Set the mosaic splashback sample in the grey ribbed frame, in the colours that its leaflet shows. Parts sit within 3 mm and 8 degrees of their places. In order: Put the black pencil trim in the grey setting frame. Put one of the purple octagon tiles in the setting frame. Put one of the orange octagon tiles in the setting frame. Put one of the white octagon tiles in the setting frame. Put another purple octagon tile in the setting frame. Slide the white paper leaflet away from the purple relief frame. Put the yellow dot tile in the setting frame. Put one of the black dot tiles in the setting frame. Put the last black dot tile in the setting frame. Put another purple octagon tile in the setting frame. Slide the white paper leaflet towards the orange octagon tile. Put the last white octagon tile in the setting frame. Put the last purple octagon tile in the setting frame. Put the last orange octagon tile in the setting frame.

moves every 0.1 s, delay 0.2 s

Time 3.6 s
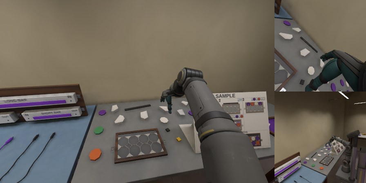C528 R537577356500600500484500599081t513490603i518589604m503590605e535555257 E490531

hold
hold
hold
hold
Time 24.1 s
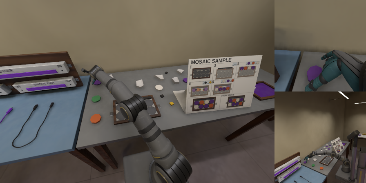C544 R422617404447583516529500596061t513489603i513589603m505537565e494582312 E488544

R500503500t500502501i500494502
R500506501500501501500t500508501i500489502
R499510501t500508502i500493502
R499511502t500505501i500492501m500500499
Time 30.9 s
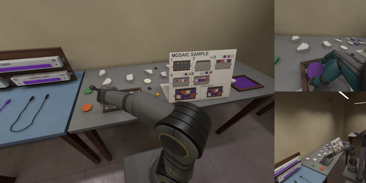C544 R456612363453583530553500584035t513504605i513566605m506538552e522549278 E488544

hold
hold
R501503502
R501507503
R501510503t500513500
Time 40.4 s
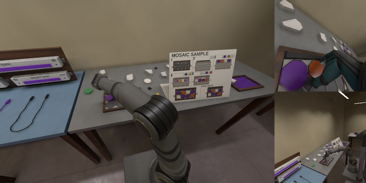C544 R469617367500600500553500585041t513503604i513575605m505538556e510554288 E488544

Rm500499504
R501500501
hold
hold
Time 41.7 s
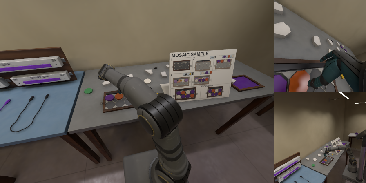C544 R481609377500600500553500585044t513501604i513578605m505537562e514553291 E488544

R561500551
R561502551501499500500
R559503549
R554505545
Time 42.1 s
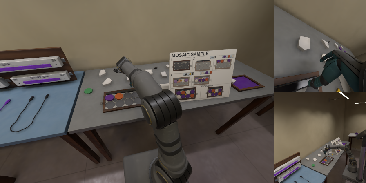C544 R500610390500600499554501584044t513501604i513578605m505537562e515557294 E488544

R546507538
R534509528
R523510519
R513508511
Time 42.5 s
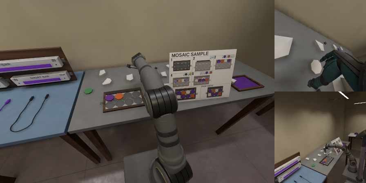C544 R516612403500600500554500584044t513501604i513578605m505537562e518562303 E488544

R507507506
hold
hold
hold
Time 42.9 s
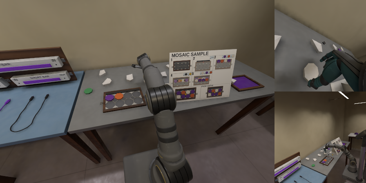C544 R521614407500600500554500584044t513501604i513578605m505537562e518563305 E488544

hold
hold
hold
R500499499
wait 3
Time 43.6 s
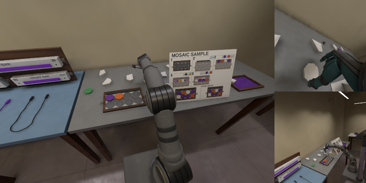C544 R521615407500600500554500584044t513501604i513578605m505537562e518563305 E488544

R499506499
R498512499500501500500
R498517499
R499517499t500503500i500498500
R500514500t500505500i500496500
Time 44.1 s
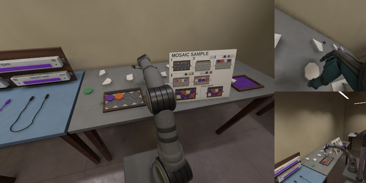C544 R520617406500600500554500584044t513501604i513578605m505537562e518563305 E488544

R500510500i500496500
R501506500t500504500i500496500
Rt500504500i500496500
Ri500496500
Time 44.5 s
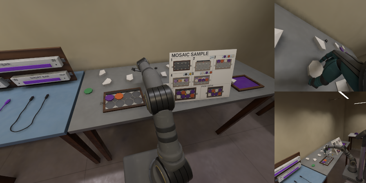C544 R520621406500600500555500584038t513505604i513574605m505537562e517563305 E488544

Rt500503500i500496500
R500500500t500501500i500499500
Rt500505500i500494500m500500499
Rt501510500i501489500m500500497
Rt501512499i501487499
R500499500t501513499i501487499m500500497
R500493500m500500497
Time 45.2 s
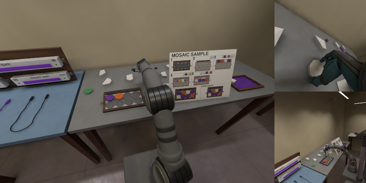C544 R520622406500600500554500584033t513508605i513571606m505537560e517563305 E488544

R499486499
R495475494m500500497
R489469487
R477470475
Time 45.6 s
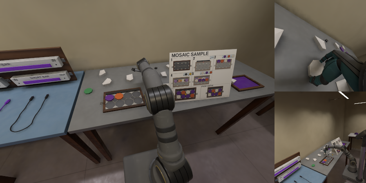C544 R520619406500600500555500584033t513509605i513571605m505537557e518563305 E488544

R467477463m500500498
R459486454
R456493450
R455497448m500501498
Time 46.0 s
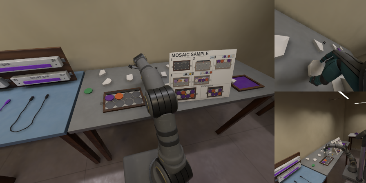C544 R512611398500600501554500584033t513509605i513571605m505537555e517558296 E488544

R454500448
R455502449
R457504452
R463506458
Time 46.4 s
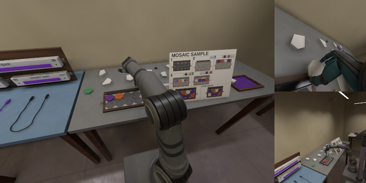C544 R498610382500600501554499584033t513509605i513571605m505538553e518553286 E488544

R470508466
R480509476
R487508485
R493507492
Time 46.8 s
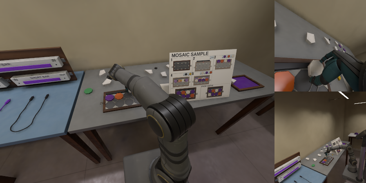C544 R485610373500600501553499584033t513509605i513571605m505538553e518551285 E488544

R497505497499500500500
R499504499
hold
hold
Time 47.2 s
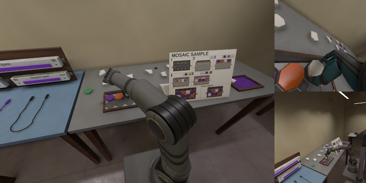C544 R483613370500600500553500584033t513509605i513571605m505538553e518551285 E488544

hold
hold
R501503500
R501507499
R502510499
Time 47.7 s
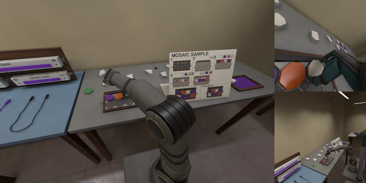C544 R483613370500600500553500584033t513509605i513571605m505538553e518551285 E488544

R501511500
R501509500
R501506500t500509499i501490499
R501503500t500503500i500497500
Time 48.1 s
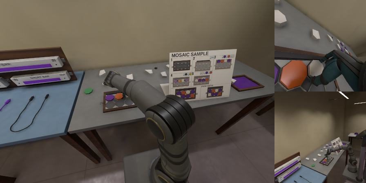C544 R484618366500600500555500584033t513509605i513571605m505538553e517552281 E488544

Rt500499500i500501500
Rt500499500i500501500
Rt500498500i500502500
Rt500498500i500502500
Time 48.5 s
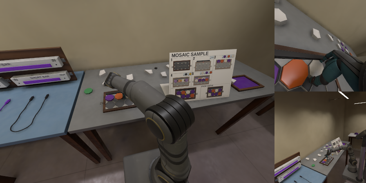C544 R483617370500600500553500585035t513507605i513572605m505538553e517551285 E488544

Rt500497500i500503500
Ri500503500
hold
R500500501i500502500
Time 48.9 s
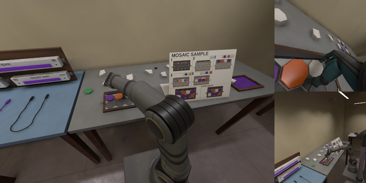C544 R483617370500600500553500585039t513505605i513574605m505538553e517551285 E488544

R500499501
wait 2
R501492500t500497500i500502500m500499504
R500485498500499501500m500500505
R495479486501498502500m500500505
R490478471502497503500m500500505
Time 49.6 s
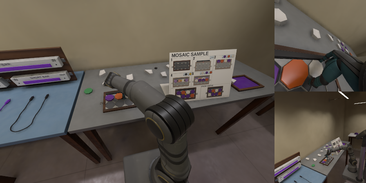C544 R483616370500600500553500585042t513502605i513577605m505537554e518551285 E488544

R483483454502496503500m500500504
R479489442502496504500m500499504
R476495434502496504500
R475498431502495504500
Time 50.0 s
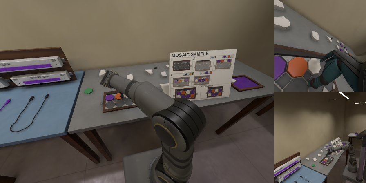C544 R479610360497600502551500586044t513501604i513578605m505537560e524548278 E488544

R475499430502495504500
R475500430502495505500
R475500430502495505500
R475500430501495505500
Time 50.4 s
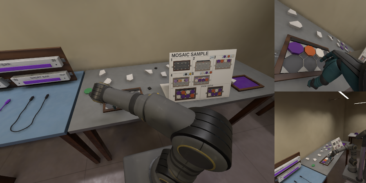C544 R472611336492600505547499588044t513501605i513578605m505536562e532549268 E488544

R475500430501495505500
R475501431501495505500
R476500434501495504500
R478500440501495504500
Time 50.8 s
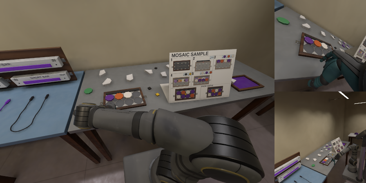C544 R463611314487599507542500591044t513501605i513578605m505536562e535549265 E488544

R483500452
R487500465500497503500
R493500480
hold
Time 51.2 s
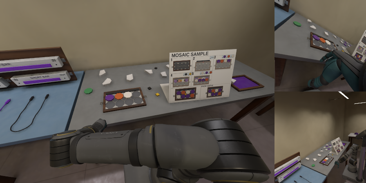C544 R456609299482598508537499593044t513501605i513578605m505536562e534548268 E488544

R499500497
R500500500500500500500
hold
hold
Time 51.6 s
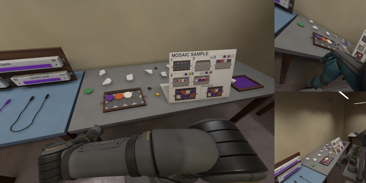C544 R455609295481598507536500593044t513501605i513578605m505536562e534548268 E488544

hold
B500497500
B500492500
B501486500
B501481500
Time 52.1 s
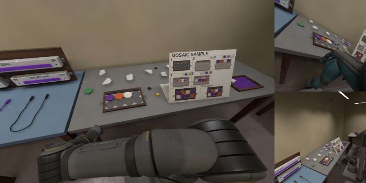C544 R456610296481598507536500593044t513501605i513578605m505536562e535548269 E488544

B502475500
B502470500
B502464500
B503459500
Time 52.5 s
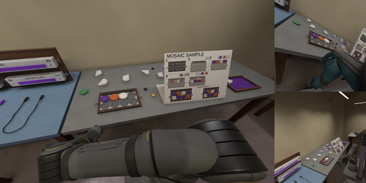C544 R461612292481598507536500593044t513501605i513578605m505536562e540550265 E488544

B503454500
B503450500
B503446499
B504442499
